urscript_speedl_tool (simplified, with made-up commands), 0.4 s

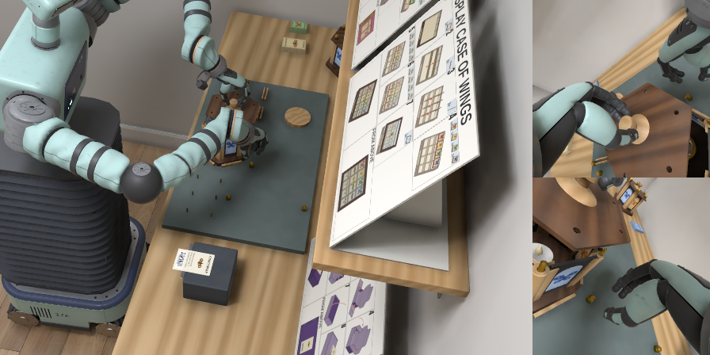R 72 1280 1182, 0 100 0, 77 0 64, 24, tips 12 21 105, 20 58 106, 6 58 105. L 16 1200 1296, 0 100 0, -98 0 -18, 19, tips 13 -23 104, 20 -53 105, 5 -55 105. Base. Camera 2199, 7 76 65, 100 -9 0

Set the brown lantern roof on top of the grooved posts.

right: speedl(in_tool([0.000, 0.001, 0.000, 0.00, 0.00, 0.00]), a=5)
right: rq_move(178)
right: set_thumb([0.000, 0.000, 0.000])
right: set_index([0.000, 0.000, 0.000])
right: set_middle([0.000, 0.000, 0.000])
left: speedl(in_tool([0.004, 0.005, 0.000, -0.01, 0.01, 0.00]), a=5)
left: rq_move(206)
left: set_thumb([0.000, 0.000, 0.000])
left: set_index([0.000, 0.000, 0.000])
left: set_middle([0.000, 0.000, 0.000])
set_base([0.000, 0.000, 0.000])
